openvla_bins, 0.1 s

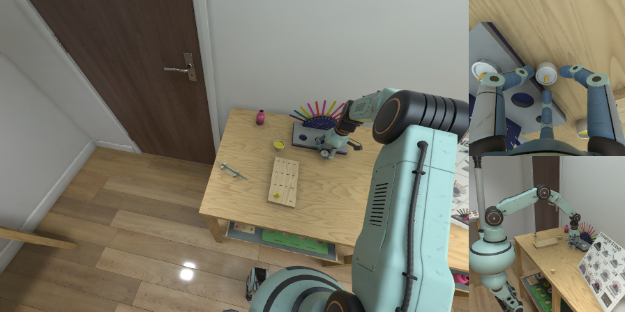R 430 -20 872, 0 54 84, -96 25 -16, 46, tips 0 -31 146, 27 15 146, -27 15 147. Base. Head 12 57. Camera 756, 0 -54 -84

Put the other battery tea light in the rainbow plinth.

128 130 131 128 128 128 82 128 128 128 128 128 128 128 128 128 128 128 128 128 128
